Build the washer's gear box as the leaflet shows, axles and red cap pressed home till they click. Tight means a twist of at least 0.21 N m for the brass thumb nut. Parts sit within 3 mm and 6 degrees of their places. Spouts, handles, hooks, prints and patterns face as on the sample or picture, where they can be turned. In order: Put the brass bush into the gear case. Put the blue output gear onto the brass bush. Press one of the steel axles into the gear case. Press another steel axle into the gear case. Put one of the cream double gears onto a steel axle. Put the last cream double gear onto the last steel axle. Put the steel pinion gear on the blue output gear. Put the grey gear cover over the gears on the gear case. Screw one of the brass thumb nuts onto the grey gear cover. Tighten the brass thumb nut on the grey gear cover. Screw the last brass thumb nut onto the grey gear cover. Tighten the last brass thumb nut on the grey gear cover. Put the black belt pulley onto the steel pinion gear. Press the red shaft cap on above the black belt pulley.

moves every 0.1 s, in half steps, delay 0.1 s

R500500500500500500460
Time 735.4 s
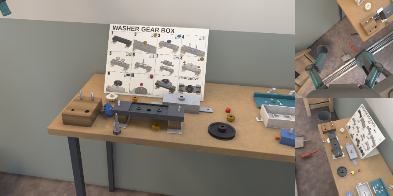C529 R380542466520597515572496431096e371497434

R510506500500500500460
R524514501502500499460
R552530504505500496460
R583548507506500495460
R607564508509500492467
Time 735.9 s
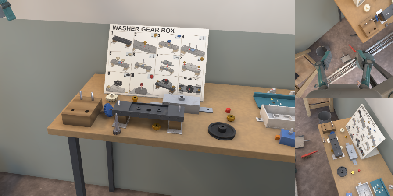C529 R385545466521596517572496431064e373499434

R624572510509500492500
R630576508511500491500
R633578508511500491500
R633578508511502491500
R634578510511502491500
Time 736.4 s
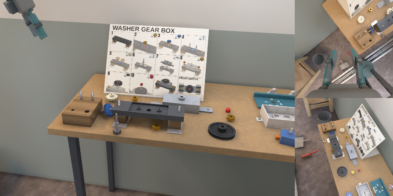C529 R410560468526594523572497430038e391512432

R634576510511500491500
R634576510511500491500
R633576508511500491500
R631576510511500491500
R631576510511500491500
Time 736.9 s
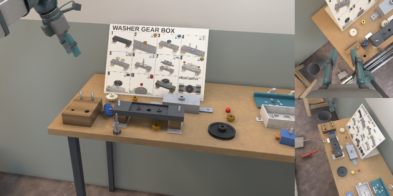C529 R436575470531591529571498430038e411528430

R633578508510500490500
R633578508510502490500
R634578510511502491500
R631578510511500491500
R631576510511500491500
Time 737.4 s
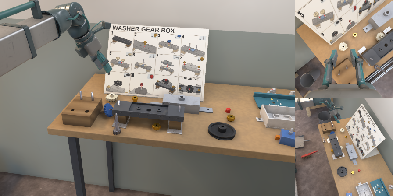C529 R463591472536586535571499429038e431543429

R624576510511500491500
R611576510509500492500
R584568509
R553556508
R528538506
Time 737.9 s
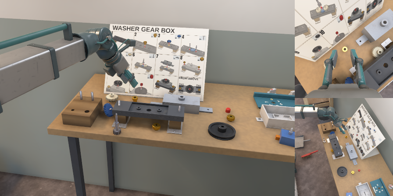C529 R485605474540582540571500430038e450558429

R511520504502502499500
hold
hold
hold
R500502500
R501516504
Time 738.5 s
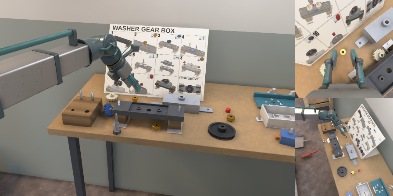C529 R487609475541582541570500429038e453562429

R502530509
R504546515
R505554516
R506552513
R506544511
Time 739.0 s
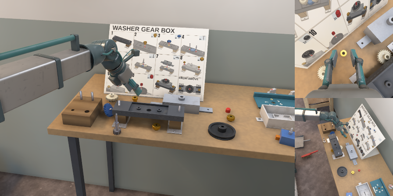C529 R488615477541582541570500429038e453568431

R505528506
hold
hold
hold
hold
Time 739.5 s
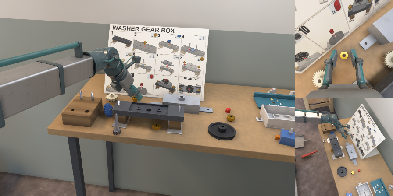C529 R489621478541582541570500429038e454573433

R500500500500500500462
hold
hold
hold
hold
hold
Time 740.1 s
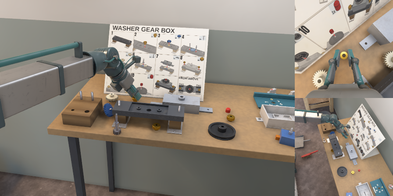C529 R489621478541582541570500429021e454573433

hold
hold
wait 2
R500484500
R500468497
R502440490
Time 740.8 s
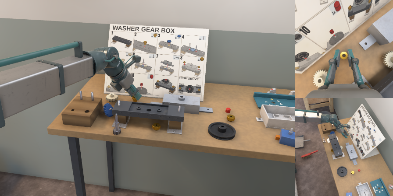C529 R489620478541582541570500429021e454572433

R508420478
R518416452500502500500
R529426425500504500500
R539450399500508500500
R545472384500508500500
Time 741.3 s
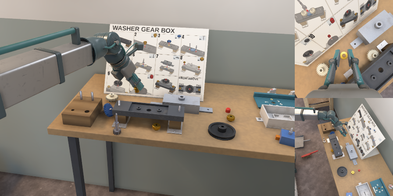C529 R492605470541582540569500428021e456560427

R547488377499510498500
R547496377499508498500
R541502392499508498500
R535508410500506500500
R522518441
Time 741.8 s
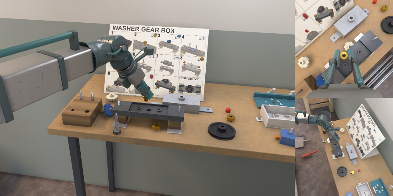C529 R501603447544582538565500424021e461557406

R512524467
R506520485500502500500
hold
hold
hold
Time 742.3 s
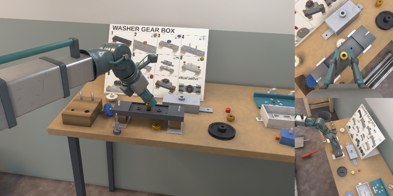C529 R503607441544582537564500423021e463560399

hold
R498502501
R498504501
R498506501
R500510500
R500512500
R500514500
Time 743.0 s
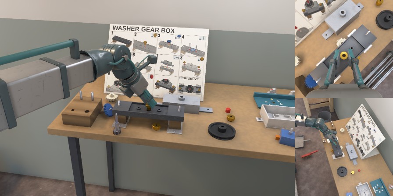C529 R503608441544582537564500423021e463561400

hold
R500500500
hold
hold
hold
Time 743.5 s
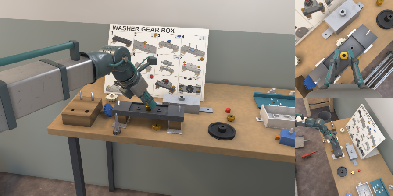C529 R503608441545581537564500423021e462562399

hold
hold
hold
R499498498
hold
hold
hold
R499498498
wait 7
R500504500
R500506500
R500510500
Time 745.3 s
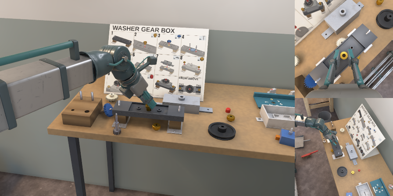C529 R503608441544582537564500423021e462562399

hold
R500508500
R500500500
hold
hold
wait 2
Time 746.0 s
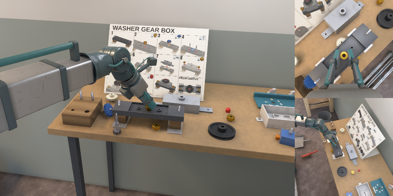C529 R503609441544582537564500423021e462562399

hold
R500504500
R500508500
R500514500
R500518500
R500520500
R500524500
R500526500
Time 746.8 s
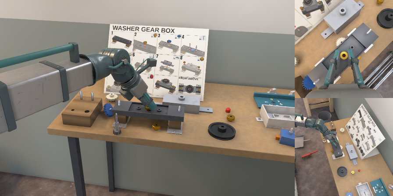C529 R503610440545581538564500423021e462563399

R500528500
hold
hold
hold
R500508500
R500502500497500503510
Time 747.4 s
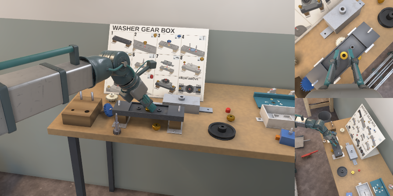C529 R503611441545581538564500423021e462565399

R500500500
hold
hold
R500498500
hold
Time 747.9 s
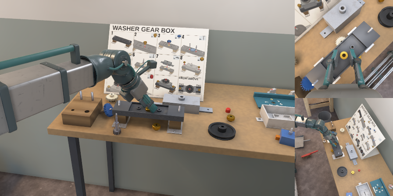C529 R503611440544582537564500423031e462564399

hold
R500500500
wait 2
R497486497
R492474496501502502540
R483466495501506507500
R474466500501514514500
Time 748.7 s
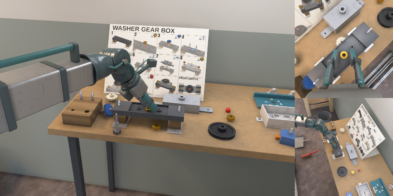C529 R502610440544582537564500423031e462563399

R467476504502522524500
R462486507501530530500
R459492510501534533500
R458496511501534533500
R458498511499536534500
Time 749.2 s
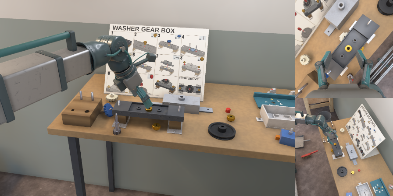C529 R496605441536588532551510414071e461556402

R458496511498536532500
R458496511498538532500
R458496511497538531500
R458498511494538531500
R458498511494538531500
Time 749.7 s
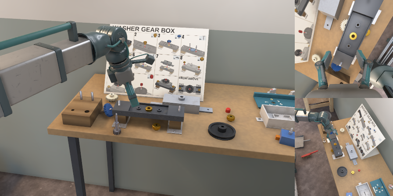C529 R487604443523594524524518405071e460552409

R458498511493538529500
R458496511493540529500
R458496511490540529500
R458496511489540527500
R458496511487540526500
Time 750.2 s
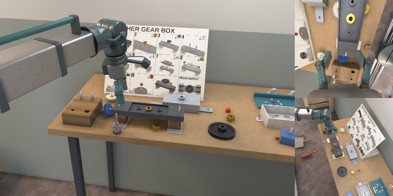C529 R479604445509599515494515401071e461549416

R459498510486538524500
R461506509488536523500
R466514509488532520500
R474524506491522515500
R484528505495514509500
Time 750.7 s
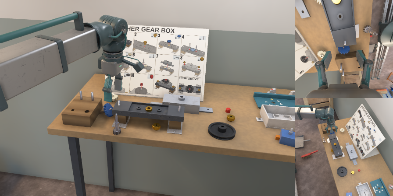C529 R471604447495600506467504406071e461549423

R491522502
hold
hold
R500502500
hold
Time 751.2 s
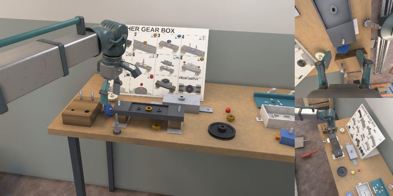C529 R469608448491600504462500408071e461552424

hold
R501508502500496500500
R500516503500492500500
R499532506500486500500
R498542507500482500500
R498550507500482500500
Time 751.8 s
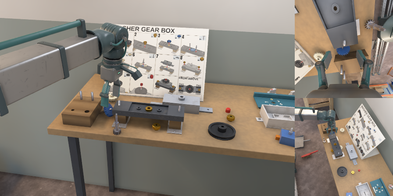C529 R469611448491600504466500406071e461554425

R499550506500486500500
R498542504
R498534501
hold
R500512500
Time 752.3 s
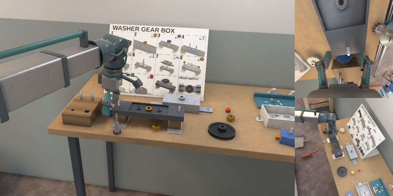C529 R468620449491600503473500404071e461562426

hold
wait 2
R500500500500500500460
R500500500500500500460
R500500500500500500460
hold
